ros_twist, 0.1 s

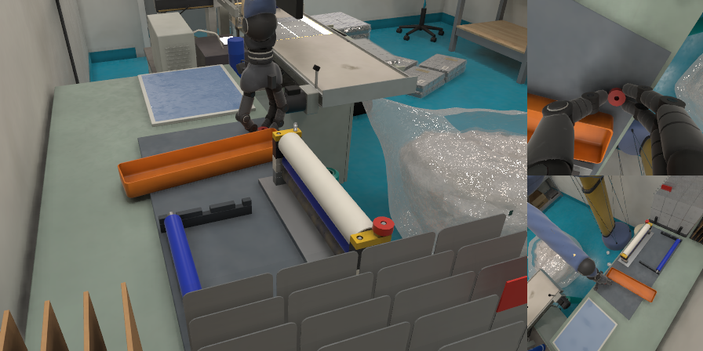R 512 -897 893, 1 1 -100, -98 -18 -1, 23, tips 0 -23 175, 15 22 177, -15 22 177. Base. Camera 1008 55 1442, -39 -74 -54, -88 47 -2

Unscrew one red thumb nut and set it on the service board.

twist: {linear: {x: -0.002, y: -0.002, z: 0.063}, angular: {x: 0.00, y: 0.00, z: 0.00}}
gripper: {position: 0.049}
thumb: {thumb_x: 0.000, thumb_y: -0.026, thumb_z: -0.001}
index: {index_x: 0.000, index_y: 0.022, index_z: -0.001}
middle: {middle_x: 0.000, middle_y: 0.023, middle_z: -0.001}
cmd_vel: {linear: {x: 0.000, y: 0.000}, angular: {z: 0.00}}
